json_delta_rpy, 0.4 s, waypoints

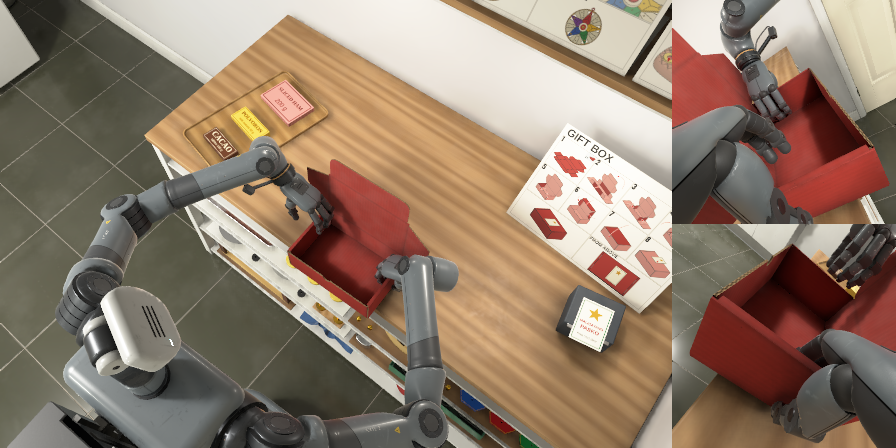R 587 -151 845, 0 0 -100, 7 100 0, 11, tips 16 40 122, 25 66 123, 6 68 123, -14 68 121. L 582 110 926, -6 -14 -99, -9 99 -14, 63, tips 17 -7 124, 27 -86 125, 6 -86 125, -16 -86 121. Base. Camera 57 -406 2245, 37 30 -88, 58 -81 -3

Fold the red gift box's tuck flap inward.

{"right": {"position": {"x": -6.6, "y": 8.6, "z": 62.2}, "rotation": {"roll": -0.3, "pitch": 0.3, "yaw": -0.7}, "grip": 0.59, "thumb": {"thumb_x": 1.1, "thumb_y": -27.4, "thumb_z": 2.4}, "index": {"index_x": 1.8, "index_y": 18.8, "index_z": 1.2}, "middle": {"middle_x": 0.0, "middle_y": 17.7, "middle_z": 1.2}, "ring": {"ring_x": -1.6, "ring_y": 15.5, "ring_z": 0.1}}, "left": {"position": {"x": 3.7, "y": 14.2, "z": 22.6}, "rotation": {"roll": -14.3, "pitch": 6.0, "yaw": 8.2}, "grip": 0.55, "thumb": {"thumb_x": 0.0, "thumb_y": -7.9, "thumb_z": -0.1}, "index": {"index_x": -0.2, "index_y": 5.0, "index_z": -0.1}, "middle": {"middle_x": 0.0, "middle_y": 4.0, "middle_z": -0.1}, "ring": {"ring_x": -0.1, "ring_y": 3.4, "ring_z": 0.0}}}
